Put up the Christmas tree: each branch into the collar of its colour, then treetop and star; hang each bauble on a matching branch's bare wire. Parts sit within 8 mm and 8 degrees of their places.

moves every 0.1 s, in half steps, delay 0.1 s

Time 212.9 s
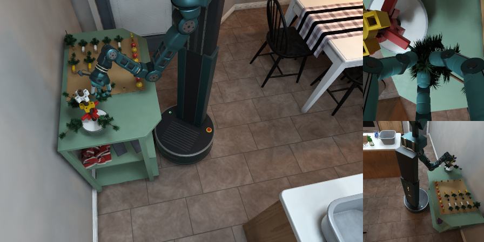C558 R398755447479597492553518583018t500482652i515509652m485508652e464747481

R501520502
R501522502496500502500
R503520501
R503512501
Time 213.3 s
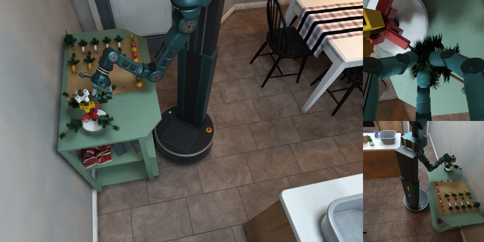C558 R398759447478597490553520583018t500482652i515509652m485508652e467749482

hold
hold
R500500500
Rt500508496i488493493m513493493
R500500500t500503499i496498498m504497498
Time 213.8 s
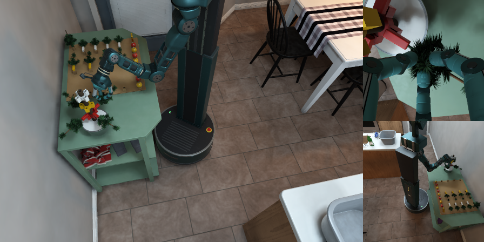C558 R398760447478597490553521583018t500482652i515509652m485508652e469750483

Rt500499500i501500500m499500500
Rt500499500m499501500
Rt500498500i501501500m499501500
Rt500498500i502501500m498501500
Rt500497500i503502500m497502500
Rm498501500
Rm497501500
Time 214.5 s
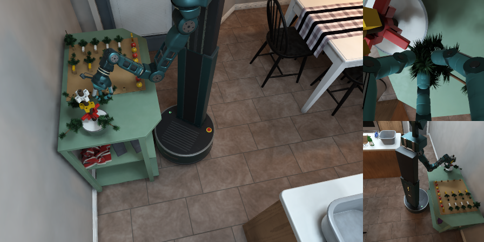C558 R398760447478597490553521583025t500479652i518511653m482510653e469750483

hold
R500498500
R503490501
R505478502
R508468503t500499501
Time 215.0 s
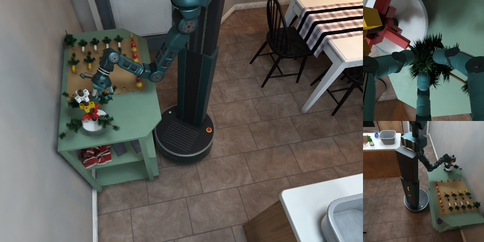C558 R398759447478597490553521583029t500477652i520512653m480512653e468750482

R509464505
R508468503
R505474502
R503486501
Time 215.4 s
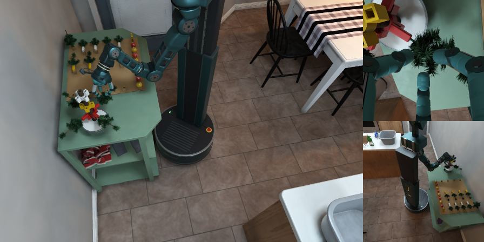C558 R400752448478597490553521583030t500476653i520512653m480512653e465748482

hold
hold
E498500
E483498
E456495
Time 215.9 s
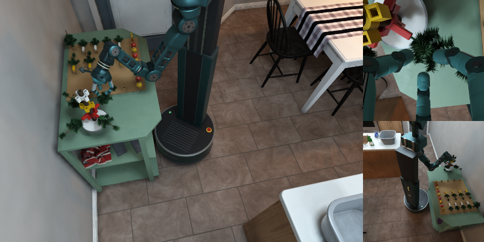C558 R400750448478597490553521583030t500476653i520512653m480512653e464747481

E422491
E391487
E369484
E361483
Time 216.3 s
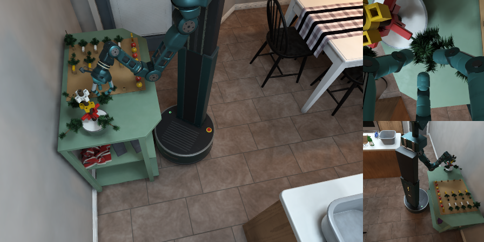C558 R400750448478597490553521583030t500476653i520512653m480512653e464747481

E365484
E383486
E413489
E449494
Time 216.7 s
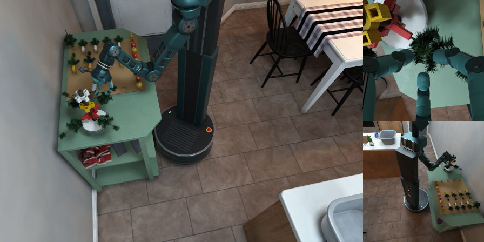C558 R400750448478597490553521583030t500476653i520512653m480512653e464747481

hold
hold
hold
hold
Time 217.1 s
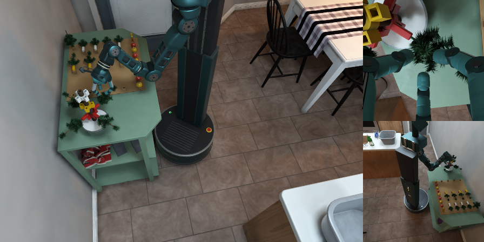C558 R400750448478597490553521583030t500476653i520512653m480512653e464747481

hold
hold
R490506517512494505500t500498500i502501500m498501500
R478514536523486510500t500496500i504502500m497502500
R469522553535476515500
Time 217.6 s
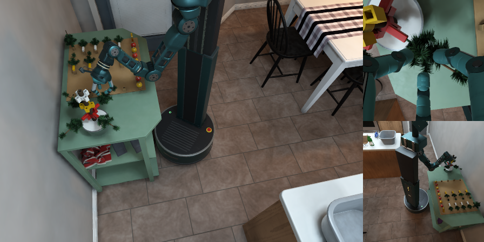C558 R399751451476597495549517585032t500475653i521512653m479512653e464747481

R459528566545470516500
R456534576551464515500
R458534578553460513500
R462534579553460509500
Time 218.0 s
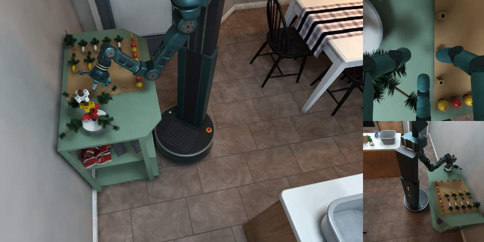C558 R390758466463591520526490596038t500472653i524514653m477513653e464747483

R464532577552458507500
R466534577550456503500
R466534577548454499500
R470532577547452494500
